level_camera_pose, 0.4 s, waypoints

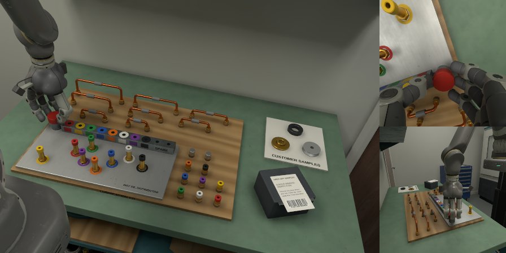R -348 685 803, 0 100 0, -82 0 57, 36, tips 0 -29 175, 30 22 176, 0 30 178, -30 22 176. Base. Camera 758, 6 65 75, 100 -9 0
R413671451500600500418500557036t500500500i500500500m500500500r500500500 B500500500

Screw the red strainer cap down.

R413671451500600500487500599021t500510497m500491498
